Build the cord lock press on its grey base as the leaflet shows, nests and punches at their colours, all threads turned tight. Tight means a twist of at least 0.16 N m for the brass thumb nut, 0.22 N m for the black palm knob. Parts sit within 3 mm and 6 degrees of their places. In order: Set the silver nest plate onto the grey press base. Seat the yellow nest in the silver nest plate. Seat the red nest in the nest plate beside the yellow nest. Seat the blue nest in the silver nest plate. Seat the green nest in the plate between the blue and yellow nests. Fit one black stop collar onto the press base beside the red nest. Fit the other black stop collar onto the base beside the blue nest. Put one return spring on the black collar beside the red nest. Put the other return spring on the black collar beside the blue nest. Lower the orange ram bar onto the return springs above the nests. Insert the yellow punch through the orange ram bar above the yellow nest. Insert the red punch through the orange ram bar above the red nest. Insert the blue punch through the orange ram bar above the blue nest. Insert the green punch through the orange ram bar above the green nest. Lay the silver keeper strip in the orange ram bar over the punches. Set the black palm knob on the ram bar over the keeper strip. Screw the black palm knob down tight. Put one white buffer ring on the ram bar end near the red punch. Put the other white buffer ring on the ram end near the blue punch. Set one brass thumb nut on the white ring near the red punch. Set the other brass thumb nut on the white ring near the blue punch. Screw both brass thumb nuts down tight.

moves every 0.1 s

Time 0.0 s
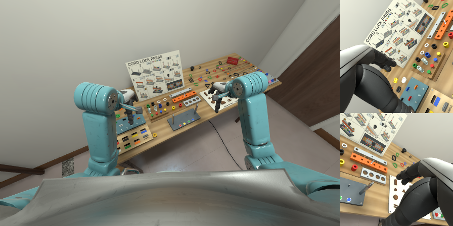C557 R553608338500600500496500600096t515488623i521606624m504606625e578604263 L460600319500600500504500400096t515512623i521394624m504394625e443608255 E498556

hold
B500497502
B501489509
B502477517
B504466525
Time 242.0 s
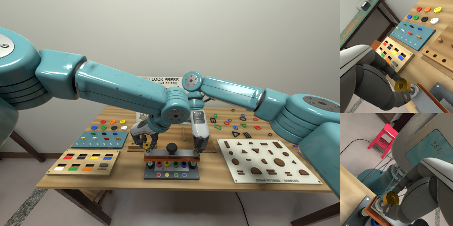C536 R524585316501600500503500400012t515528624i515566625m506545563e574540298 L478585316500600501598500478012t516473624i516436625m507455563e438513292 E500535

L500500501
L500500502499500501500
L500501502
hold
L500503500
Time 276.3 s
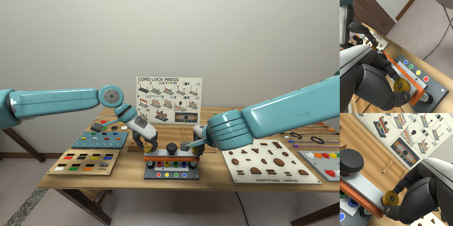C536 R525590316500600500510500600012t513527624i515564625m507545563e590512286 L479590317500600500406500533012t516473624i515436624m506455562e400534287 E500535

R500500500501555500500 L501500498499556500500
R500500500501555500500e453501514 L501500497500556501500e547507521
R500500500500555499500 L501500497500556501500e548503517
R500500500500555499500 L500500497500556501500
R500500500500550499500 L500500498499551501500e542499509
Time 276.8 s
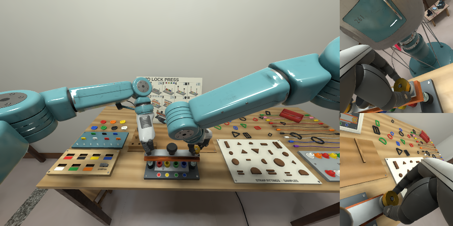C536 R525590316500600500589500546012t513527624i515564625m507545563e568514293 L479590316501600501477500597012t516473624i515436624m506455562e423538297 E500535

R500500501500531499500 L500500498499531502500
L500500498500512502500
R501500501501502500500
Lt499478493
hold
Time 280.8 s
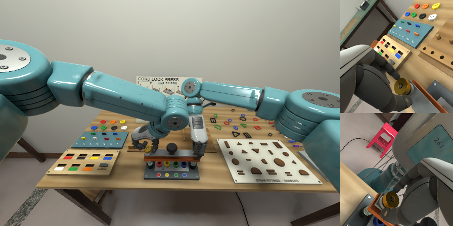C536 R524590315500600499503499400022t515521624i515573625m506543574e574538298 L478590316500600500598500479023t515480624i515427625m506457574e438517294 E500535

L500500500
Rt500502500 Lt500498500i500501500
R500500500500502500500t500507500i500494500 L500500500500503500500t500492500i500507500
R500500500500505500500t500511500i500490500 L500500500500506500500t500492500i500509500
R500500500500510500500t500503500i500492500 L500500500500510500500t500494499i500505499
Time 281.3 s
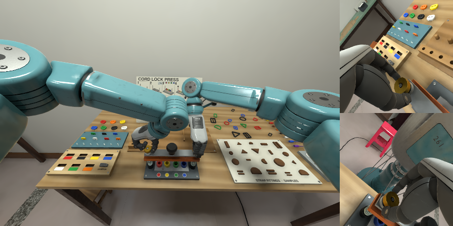C536 R524590315500600500499500400016t515525625i515568625m506543574e575538298 L478590316500600500597500475015t516475625i515432625m506457574e437517294 E500535

R500500500500515500500t500503499i500499500 L499500501500515500500t501488497i502510497m500500498
R499500500500528500500t501511497i501494498m500500497e521499494 L499500501500528500500t501480494i502517494m500500497e487491496
R499500500500542500500t503520494i503486495 L499500501500543500500t501478493i502518494m500500497
R500500500500550500500t503520493i503484494m500500497e542498485 L499499501500551500500t502477493i503519494m500500497
R500500500500552500500t504523493i503481494m500500497 L500500502500553500500m500500497e461494490
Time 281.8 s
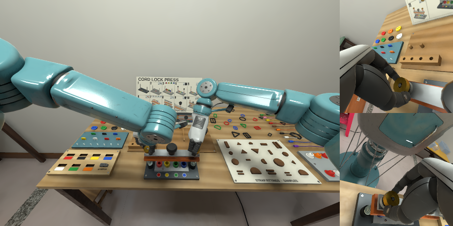C536 R524591316501600500444500417011t513527624i517564624m506543571e588538294 L478591316500600500566500425012t516473624i515435624m507457570e428514292 E500535

R500499500500552500500m500500497 L500500502501553500500m500500497
R500499501500552501500m500500497e540491476 L501499501500554499500m500500497e451501485
R500500501500553501500m500500497 L501500501500554499500m500500497
R500500501500552501500t506523493m500500497e528480475 L501500501500553499500e454509480
R500499500500546502500e517473480 L501500500500547500500m500500497
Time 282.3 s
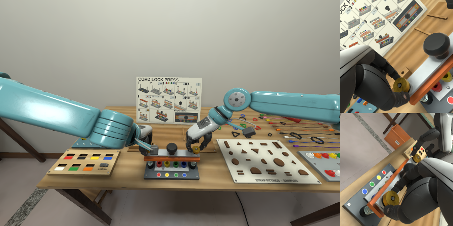C536 R524591317501600500400501497011t513528624i518564625m506544566e607532282 L478591317500600499476499403011t514473624i516435625m507457566e404515284 E500535

R500499500500540502500m500500497 L501500500500541500500
R500500500500536501500 L502500500500537500500t504481494i502516495m500499498e486498489
R499500500499534500500 L501500499500535499500t503488497i500509498
R500500499499532500500i501482493m500501499e496491499 L501500499500533499500t504486496i501511497m500499499
R499500500500532500500e501510503 L502500500500532499500t504483495i502515495m500499499e494514502
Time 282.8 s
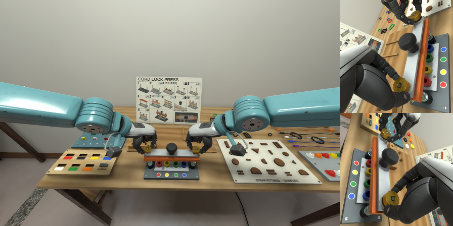C536 R524590316500600499419500559011t513528624i517564625m506544563e608519277 L478590317500600499420500440012t515473624i515435625m507456563e396515278 E500535

R500500500500533500500 L503500500500532500500t502487497i502511497e491530507
R500500501500533500500 L502500499500533500500i501509498
R500500501500533500500t507523493 L501500498500534500500t502483496i502511497
R500499501500533500500 L501500498500534500500t502481495i502513496
R500500501500533499500 L502500498500534500500t502479494i502516495
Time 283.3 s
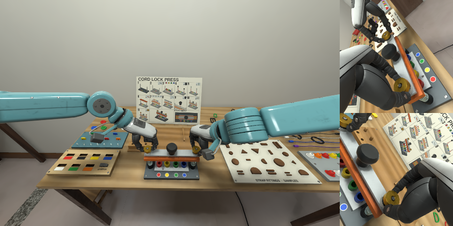C536 R525591316499600499466500594011t514528624i516565625m506545563e604522281 L478591317500600500400500494013t516473624i516435625m507455562e394530282 E500535

R500500501501534499500 L502500498500534500500t503477492i503518493
R500500501501534499500 L502500498500534501500t502477492e520511515
R500499501500533499500 L501500497499534501500
R500499501500533499500e468495515 L501500496499534501500t498477493i503518494
R500500501500534499500e466494513 L501500496499534501500
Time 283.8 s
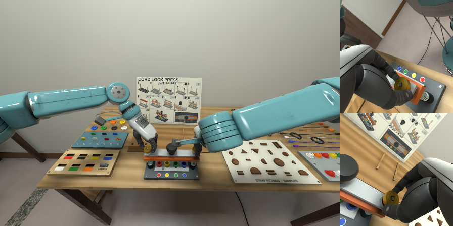C536 R525591316499600500519500598012t515528624i516564624m506545563e589520289 L479591317500600500411500546013t520473624i515435624m507455562e404537290 E500535

R500499501500534499500e466492510 L500500496500534501500
R501499501501533499500 L499500495499534501500
R500499501501527499500 L498500494499528501500
R500499501500519499500 L498500495499520501500t497479492i504520493
R501500501500514499500 L500500497500514502500e512498504
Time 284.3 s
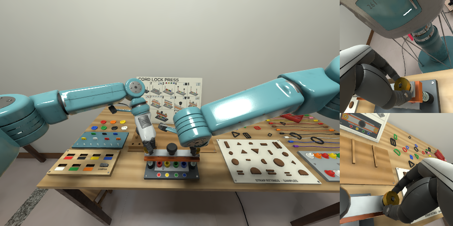C536 R525591316499600500568500573012t514527624i516564624m506545563e576519293 L479591317501600500449501586012t518472624i515436625m507455562e416539295 E500535

R501500500500512499500 L500500497500513502500
R501499500500512499500e491497502 L499500497500512501500
R501499500500512500500t508524492e490494500 L500500498500512501500
R501500500500518499500e484491499 L500500498500519501500e518494504
R501500500500526499500 L499500497500527502500t495478493
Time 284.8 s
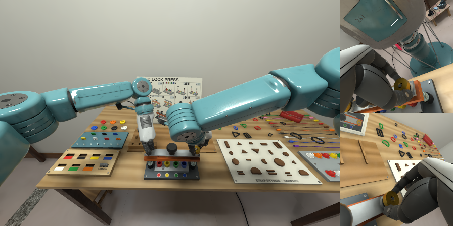C536 R525591316499600501583500555012t513527624i517564624m506545563e571517294 L479591316501600500470500595012t521473624i516436625m507455562e422538297 E500535

R501499500500522499500 L499500498500523502500
R501499500499511500500 L499500498500512501500t492478493
Rt512524492i501483494 L499500498
R500500499500499500500 L500500500500499500500t490478492
hold
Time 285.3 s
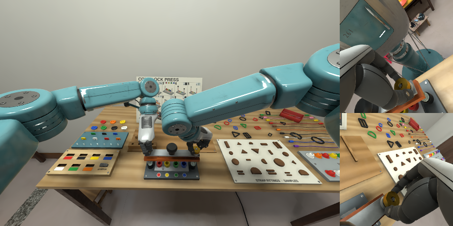C536 R525591316499600501592500540011t511528624i517564624m506545563e568517294 L479590316501600500488500599012t522472624i516436625m507455562e426537298 E500535

hold
Rt513524492 Lt489478493
hold
Rt508515496i500489497 Lt494487496i502512496
Rt501503500i500498500 Lt499498499i500502499
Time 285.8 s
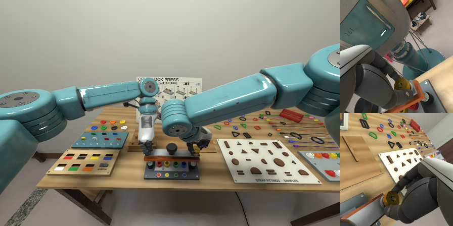C536 R525591316499600501591500540012t512528624i517565625m506545563e568517294 L479590316501600500487500599012t522472624i515435625m507455562e426538298 E500535

Rt499499500i500501500 Lt500501500i500499500
Rt500499500i500501500 Lt500501500i501499500
R500500500t500498500i500502500 Lt499502500i501498500
R500499500t500498500i500502500 L500499500t499502500i500498500
R500495500t502491500i500508500m500499503 L500495500t497508500i500492500m500501503
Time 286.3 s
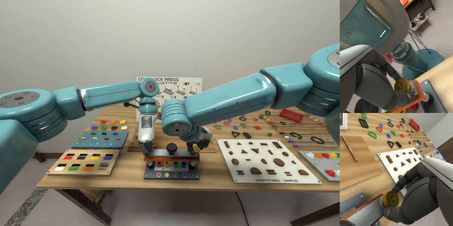C536 R525590316499600501592500540017t511524624i517568625m506544563e568517294 L479590316501600500488500599017t523476624i516432625m507455562e426538298 E500535

R500485500t503491500i499510500m500500506 L500485500t494509500i499491501m500502507
R503474501t503493500i499507500m500500506e504480491 L497474498t494507500m500501509
R511462503m500500506e509465482 L491462493m500501507
R523459506t501499500m500500505e517461476 L481460487t497500500m500500505
R537468507t501500500m500500504e531473477 L467469481t498500500i500499500e464482486
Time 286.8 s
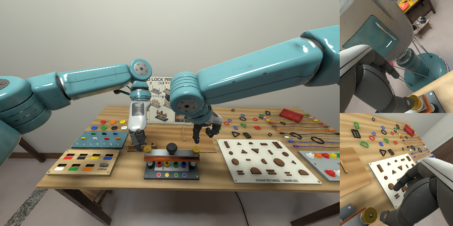C536 R532574318499600501592500540029t514516624i516576625m506544572e572505288 L473574312501600501488499599028t516484624i515424626m507457573e421530296 E500535

R547480503m500500503e542487479 L456479482e457488483
R550486491 L450485493e460493482
R545488481 L452488503
R533490481 L462490507
R520494486500500499500 L475494507
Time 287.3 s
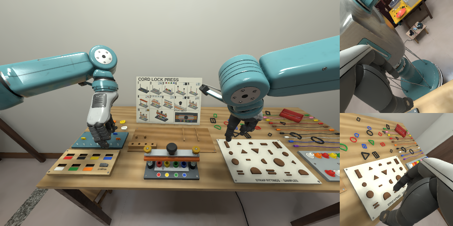C536 R553567312499600501592500540029t515516624i516576625m506544574e594501276 L451567311501600500488500599029t515484624i515423626m507457574e403527288 E500535

R509498493 L489498504
L497500502
hold
hold
hold
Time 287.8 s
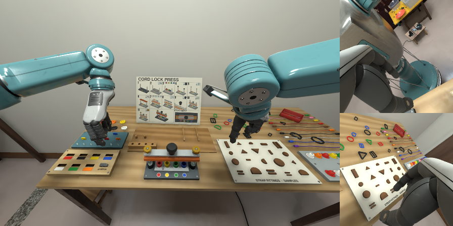C536 R555567310500600501592500540029t515516624i516576625m506544574e597501274 L449567311501600500488500599029t515484624i515423626m507457574e402527287 E500535

hold
hold
hold
hold
hold
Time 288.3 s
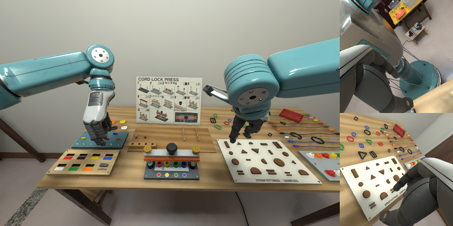C536 R555567310500600501592500540029t515516624i516576625m506544574e597501274 L449567311501600500488500599029t515484624i515423626m507457574e402527287 E500535

done
